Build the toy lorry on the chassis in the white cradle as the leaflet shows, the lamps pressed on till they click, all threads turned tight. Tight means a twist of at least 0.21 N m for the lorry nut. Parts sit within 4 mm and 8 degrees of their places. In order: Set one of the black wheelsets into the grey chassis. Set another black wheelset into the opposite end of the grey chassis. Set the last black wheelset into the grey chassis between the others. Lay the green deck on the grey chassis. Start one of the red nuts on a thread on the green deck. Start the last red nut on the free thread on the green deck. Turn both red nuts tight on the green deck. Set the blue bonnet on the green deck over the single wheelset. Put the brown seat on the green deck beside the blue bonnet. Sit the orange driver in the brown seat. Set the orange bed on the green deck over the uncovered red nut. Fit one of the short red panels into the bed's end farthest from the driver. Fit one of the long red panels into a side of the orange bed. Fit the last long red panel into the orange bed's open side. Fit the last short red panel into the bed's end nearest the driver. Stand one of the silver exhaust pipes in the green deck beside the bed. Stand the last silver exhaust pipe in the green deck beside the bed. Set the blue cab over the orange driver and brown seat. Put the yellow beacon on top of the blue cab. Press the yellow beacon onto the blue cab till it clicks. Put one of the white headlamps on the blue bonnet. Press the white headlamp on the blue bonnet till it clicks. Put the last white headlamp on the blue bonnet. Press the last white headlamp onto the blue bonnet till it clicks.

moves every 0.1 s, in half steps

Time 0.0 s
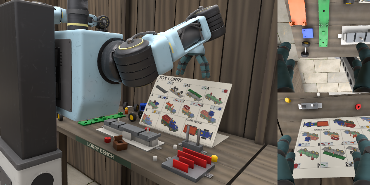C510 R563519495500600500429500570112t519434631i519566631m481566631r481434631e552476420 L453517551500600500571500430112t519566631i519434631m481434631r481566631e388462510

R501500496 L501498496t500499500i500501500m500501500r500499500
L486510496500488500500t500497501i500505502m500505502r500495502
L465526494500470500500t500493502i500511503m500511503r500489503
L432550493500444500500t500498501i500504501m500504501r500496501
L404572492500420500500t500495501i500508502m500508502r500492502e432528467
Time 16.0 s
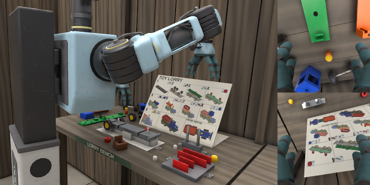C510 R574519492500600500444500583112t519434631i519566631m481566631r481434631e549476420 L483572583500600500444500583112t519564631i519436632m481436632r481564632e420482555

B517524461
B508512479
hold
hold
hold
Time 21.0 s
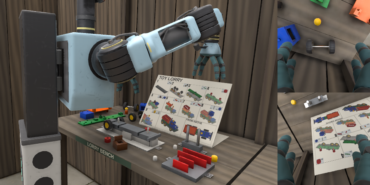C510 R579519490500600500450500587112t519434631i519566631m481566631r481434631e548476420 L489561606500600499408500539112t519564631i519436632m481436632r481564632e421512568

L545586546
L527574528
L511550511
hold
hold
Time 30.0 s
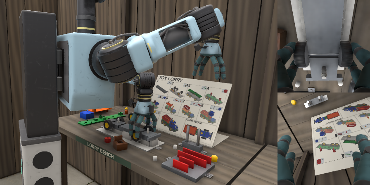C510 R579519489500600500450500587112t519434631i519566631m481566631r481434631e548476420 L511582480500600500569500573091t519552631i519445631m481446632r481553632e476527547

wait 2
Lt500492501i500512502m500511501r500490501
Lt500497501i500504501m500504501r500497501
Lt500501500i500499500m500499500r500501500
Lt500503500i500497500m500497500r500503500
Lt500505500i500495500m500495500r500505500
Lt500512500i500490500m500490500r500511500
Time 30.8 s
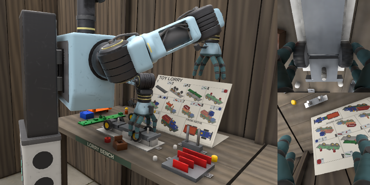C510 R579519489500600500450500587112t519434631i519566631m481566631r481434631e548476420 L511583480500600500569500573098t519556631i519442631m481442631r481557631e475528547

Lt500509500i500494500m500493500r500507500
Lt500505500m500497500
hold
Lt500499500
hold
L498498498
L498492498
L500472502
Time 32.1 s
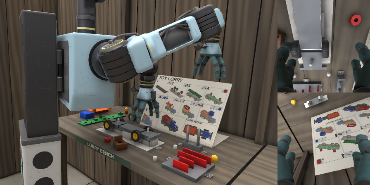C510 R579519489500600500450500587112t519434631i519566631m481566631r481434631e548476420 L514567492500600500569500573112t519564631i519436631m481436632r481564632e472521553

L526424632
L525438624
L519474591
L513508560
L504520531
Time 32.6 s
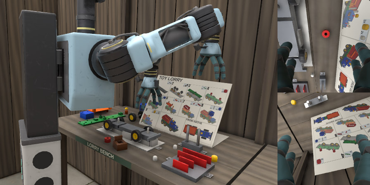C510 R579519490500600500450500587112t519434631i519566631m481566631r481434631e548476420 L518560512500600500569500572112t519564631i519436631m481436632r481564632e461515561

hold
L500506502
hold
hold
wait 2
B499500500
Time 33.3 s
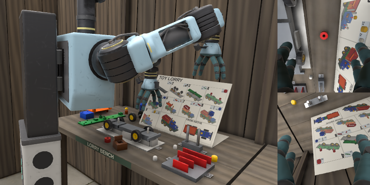C510 R579519489500600500450500587112t519434631i519566631m481566631r481434631e548476420 L518561513500600501569499572112t519564631i519436631m481436632r481564632e460515562

B491503500
B477508499
B463514499
B456516499
B456516499
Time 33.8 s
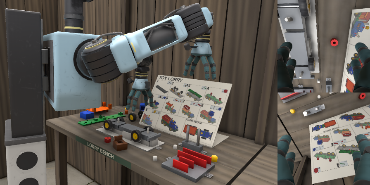C510 R565518486500600500451500587112t519434631i519566631m481566631r481434631e534476416 L504561510500600501569499572112t519564631i519436631m481436632r481564632e446515559

B465513499
B480508499
hold
hold
hold
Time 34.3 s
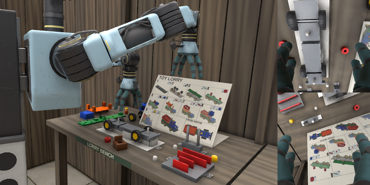C510 R555519485500600500451500587112t519434631i519566631m481566631r481434631e523476416 L494562509500600501570500572112t519564631i519436631m481436632r481564632e436515557

hold
hold
hold
hold
hold
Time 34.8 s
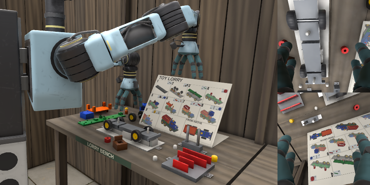C510 R554518485500600500451500587112t519434631i519566631m481566631r481434631e524476415 L494561509500600501569499572112t519564631i519436631m481436632r481564632e436515557

hold
hold
hold
L489484523
L484466550
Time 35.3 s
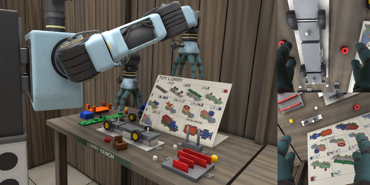C510 R555519485500600500451500587112t519434631i519566631m481566631r481434631e524476415 L494561510500600501570499572112t519564631i519436631m481436632r481564632e435515558

L485448589
L493440620
L512440641500502500500
L532448647
L548468645
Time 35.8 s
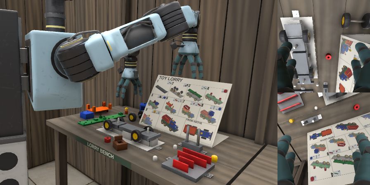C510 R554519485500600500451500587112t519434631i519566631m481566631r481434631e524476415 L494550533500600500570500571112t519564631i519436631m481436632r481564632e425510562

L555492638
L550530617502500500500
L541564594
L526590564
L517600540
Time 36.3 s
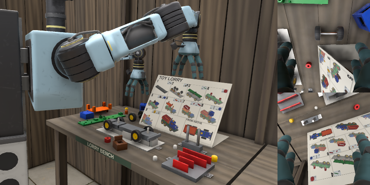C510 R555519485500600500451500587112t519434631i519566631m481566631r481434631e524476415 L504557556499600499570501571112t519564631i519436631m481436632r481564632e428511561

L510602519
L505594509
L502566502
hold
hold
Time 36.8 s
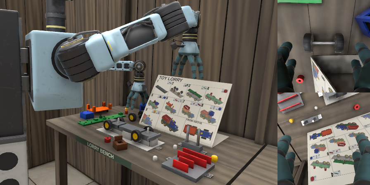C510 R555519485500600500451500587112t519434631i519566631m481566631r481434631e524476415 L505573559500600500570500571112t519564631i519436631m481436632r481564632e428517560

L499502496
hold
hold
hold
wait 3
L498518498
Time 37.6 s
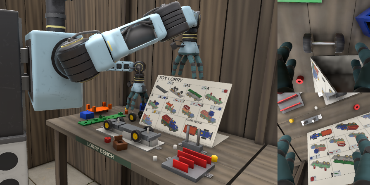C510 R555519485500600500451500587112t519434631i519566631m481566631r481434631e524476415 L505573559500600500570500571112t519564631i519436631m481436632r481564632e428517560

L496538498
L496552499
L498554500
L498550500
L498540498
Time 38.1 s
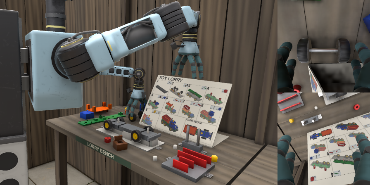C510 R555519485500600500451500587112t519434631i519566631m481566631r481434631e524476415 L505583559500600500570500571112t519564631i519436631m481436632r481564632e428520559

L498524498
hold
L498502498
hold
hold
Lt500488500i500511500m500511500r500489500
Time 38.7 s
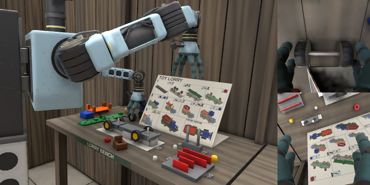C510 R555519485500600500451500587112t519434631i519566631m481566631r481434631e524476415 L505586559500600500570500571112t519564631i519436631m481436632r481564632e428522559

Li500512500
Lt500494500i500506500m500505500r500495500
Lt500494501i500511501m500511501r500489501
Lt500483502i500527502m500526502r500474502
Lt500474500i500540498m500540498r500460498
Lt500475500i500538498m500538498r500462498
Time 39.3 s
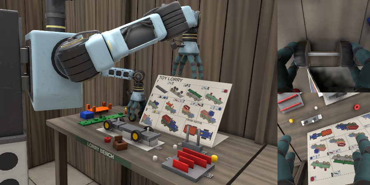C510 R555519485500600500451500587112t519434631i519566631m481566631r481434631e524476415 L505586559500600500570500571090t519552632i519446632m481447632r481553632e428522559

L500496498t500477501i500536499m500536499r500464499
L498486498t500480500i500534499m500534499r500467499
L498466498t500481501i500532500m500531500r500470500
L497444496t500482501i500530500m500530500r500471500
L497428492t500483501i500529500m500528500r500472500
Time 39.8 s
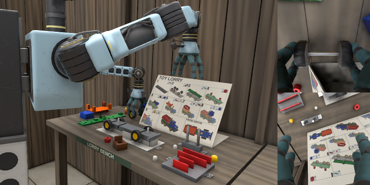C510 R555519485500600500451500587112t519434631i519566631m481566631r481434631e524476415 L504580559500600500570500571090t519552631i519446632m481447632r481553632e428520560

L494416485i500528500r500473500
L491408479t500484501i500528501m500527501r500474501
L484406468
L476406451i500527501m500526501e489462509
L465418427r500474501e485470508
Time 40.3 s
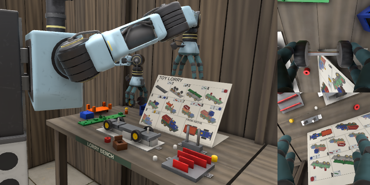C510 R555519485500600500451500587112t519434631i519566631m481566631r481434631e524476415 L502562553501600501570499571090t519553631i519446632m481447632r481553632e426514561

L452436403498498502500
L443460380498498502500
L436482367
L436500355498498502500
L440512349
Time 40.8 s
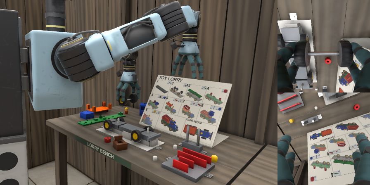C510 R555519485500600500451500587112t519434631i519566631m481566631r481434631e524476415 L491556529501600501569499572090t519553631i519446632m481447632r481553632e423512562

L455518349498496502500
L475524350498496502500
L492534370
L500550401
L502564438498498500500
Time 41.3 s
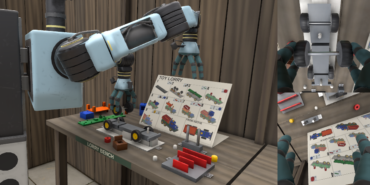C510 R555519485500600500451500587112t519434631i519566631m481566631r481434631e524476415 L487563503500600500568500574090t519553631i519446632m481447632r481553632e434517558

L500568468
L500554486
L499532494
L499514496500500500500
L498504498
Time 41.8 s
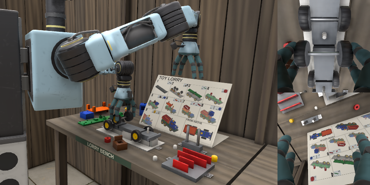C510 R555519485500600500451500587112t519434631i519566631m481566631r481434631e524476415 L488572501500600500567500574090t519553631i519446632m481447632r481553632e435521556

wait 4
L500500500
L500506500500502500500e502494500
L502510500
L500512498
L500512498
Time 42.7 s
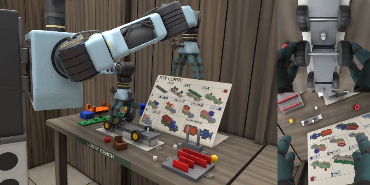C510 R555519485500600500451500587112t519434631i519566631m481566631r481434631e524476415 L488573501500600500568500574090t519553631i519446632m481447632r481553632e436521556

L498514498
L498514498
L498514498
L498512498500500498500
L498512498
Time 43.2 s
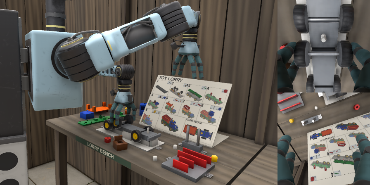C510 R555519485500600500451500587112t519434631i519566631m481566631r481434631e524476415 L488576501500600500568500574090t519553631i519446632m481447632r481553632e435522556

L498514500
L498514500
L498514500
L498514498
L498514498
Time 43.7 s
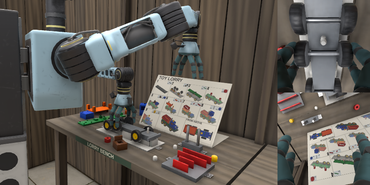C510 R555519485500600500451500587112t519434631i519566631m481566631r481434631e524476415 L488579501500600500568500574090t519553631i519446632m481447632r481553632e435523556

L500514498
L500514498
L500514500
L498510500
L498506498
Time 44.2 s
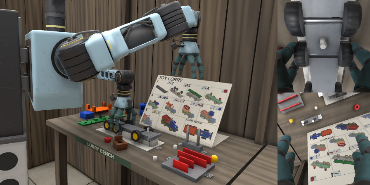C510 R555519485500600500451500587112t519434631i519566631m481566631r481434631e524476415 L488582501501600500568500574090t519553631i519446632m481447632r481553632e435525556

L498502498
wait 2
Lt500492501i500513501m500513501r500487501
Lt500501500i500501500m500501500r500501500
Lt500502500i500498500m500498500r500502500
Lt500504500i500496500m500496500r500504500
Lt500509500i500491500m500491500r500508500
Lt500509500r500508500
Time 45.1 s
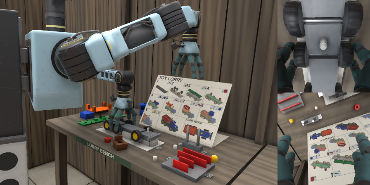C510 R555519485500600500451500587112t519434631i519566631m481566631r481434631e524476415 L488583501501600500568500574106t519561631i519439631m481439632r481560632e435525556

Lt500506500i500495500
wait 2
L498498500
L498496500
hold
L498490498r500500499
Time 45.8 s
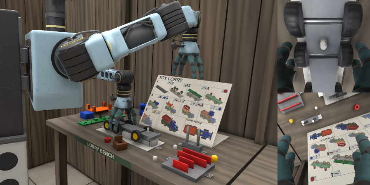C510 R555519485500600500451500587112t519434631i519566631m481566631r481434631e524476415 L488582501501600500568500574112t519564631i519436631m481436632r481564632e434525556

L498480498
L498468498
L500458500
L500462498
hold
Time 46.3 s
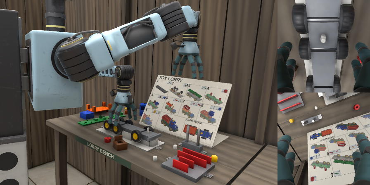C510 R555519485500600500451500587112t519434631i519566631m481566631r481434631e524476415 L488576501501600500568500574112t519564631i519436631m481436632r481564631e435522556

L498488498
hold
hold
hold
L495480505500510500500t500494500i500505500m500505500r500493501
L490464513500526500500t500488500i500511500m500511500r500487501
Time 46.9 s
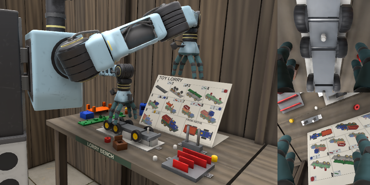C510 R555519485500600500451500587112t519434631i519566631m481566631r481434631e524476415 L488575501501600500568500573110t519563631i519437632m481437632r481563631e435522556

L480462530502554500500i500511499m500510499r500488500
L470472547502582500500t500489499i500510499m500510499r500490499
L462486558502602500500t500489499i500510499m500510499r500490499
L457496565500612502500t500488500i500512500m500511500r500489500
L457500567500616502500t500487500i500512500m500512500r500488500
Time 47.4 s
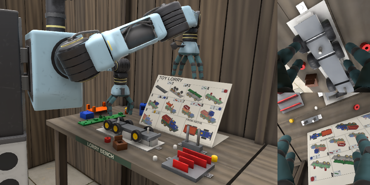C510 R555519485500600500451500587112t519434631i519566631m481566631r481434631e524476415 L482569510501600500596499527075t519544631i519453631m481453631r481546631e425517561

L457502567500618502500t500487500i500513500m500512500r500488500
L457502565502620500500t500488500i500512500m500512500r500488500
L457504565502620500500t500488500i500512500m500512500r500488500
L457504565502620500500t500488500i500512500m500512500r500488500
L457502567500620500500t500495500i500512500m500512500r500488500
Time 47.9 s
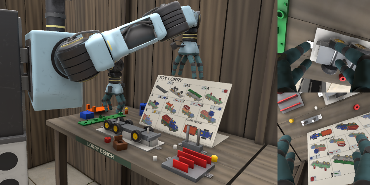C510 R555519485500600500451500587112t519434631i519566631m481566631r481434631e524476415 L474570524500600500584500446038t519525631i519471631m481470631r481529631e409514564

L457502567500620500500t500496500i500505500m500505500r500495500
L457502565500620500500t500498500i500505500m500506500r500495500
L457502565502618500500t500497499i500503499m500504499r500496499
L457502565502618500500t500493498i500511497m500511497r500489497
L457502567502620500500t500498500i500503499m500503499r500497499
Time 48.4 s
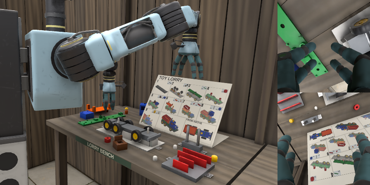C510 R555519485500600500451500587112t519434631i519566631m481566631r481434631e524476415 L465571538500600500517500401023t519519630i519480630m481480630r481519630e393510563

L457504567502620500500t500496499i500507498m500507498r500493498
L457508565502620500500t500503501i500496501m500497501r500504501
L460514561502614500500t500503501i500496502
L467528550500592500500r500505502
L476540533500564502500i500498501r500503501
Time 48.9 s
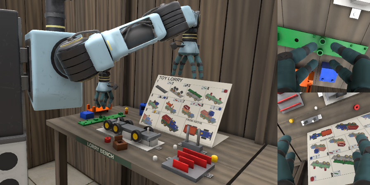C510 R554519485500600500451500587112t519434631i519566631m481566631r481434631e524476415 L457574551500600500441500419023t519520631i519480631m481481630r481519630e382507560

L486534518502536500500
L493522507502518500500
hold
hold
hold
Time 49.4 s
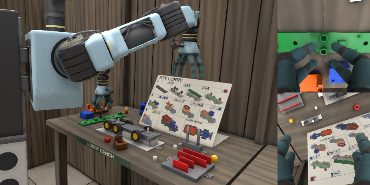C510 R555519485500600500451500587112t519434631i519566631m481566631r481434631e524476415 L455578554500600500429500430024t519520631i519480631m481480631r481520631e380507559

hold
L501514496500498500500
L501530494
L501542494
L501544494
L499540496
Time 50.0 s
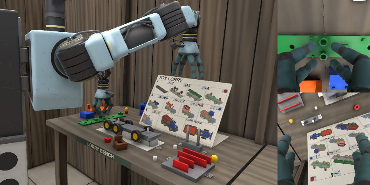C510 R555519485500600500451500587112t519434631i519566631m481566631r481434631e524476415 L456584553500600500429500429024t519520631i519480631m481480631r481520631e382508560

L499532496
L498520498
hold
hold
hold
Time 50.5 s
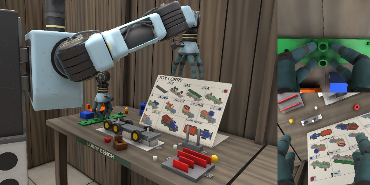C510 R555519485500600500451500587112t519434631i519566631m481566631r481434631e524476415 L455589553500600500429500429024t519520631i519480631m481480631r481520631e383509560

hold
Lt500495500i500505500m500504500r500495500
hold
Lt500495500i500505500r500495500
Lt500495500i500505500m500504500r500495500
Lt500499499i500502499m500501500r500499499
Lt500496498i500507497m500505498r500494498
Lt500493497i500512495m500510496r500490496
Lt500491497i500514494m500513495r500487495
Li500513495m500512496
L500496498
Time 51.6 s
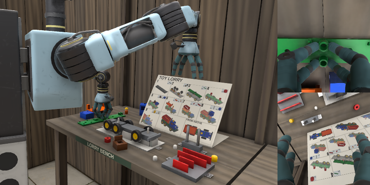C510 R555519485500600500451500587112t519434631i519566631m481566631r481434631e524476415 L455589553500600500429500429014t519515631i519484631m481484630r481515631e383509560

L500484498
L501466496
L503444492500496500500
L506426487500492502500
L515412474500480500500
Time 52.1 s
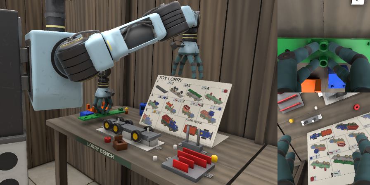C510 R554519485500600500451500587112t519434631i519566631m481566631r481434631e524476415 L456580552500600500431500428014t519515631i519484631m481484631r481515631e382508560

L528408457500468500500
L543418433500450500500e552502519
L560436409500432502500e586508525
L572454390500416502500e616514525
L580470375502404500500e639520520
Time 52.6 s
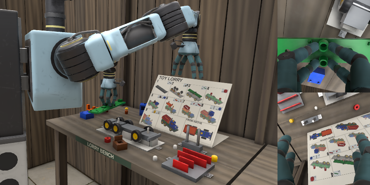C510 R555519485500600500451500587112t519434631i519566631m481566631r481434631e524476415 L467566537499600500467500406014t519515631i519484631m481484631r481515631e393509563

L585480368500398500500e654518507
L586486364500394498500
L588488364500394498500
L588488362500394498500
L585492368500398498500
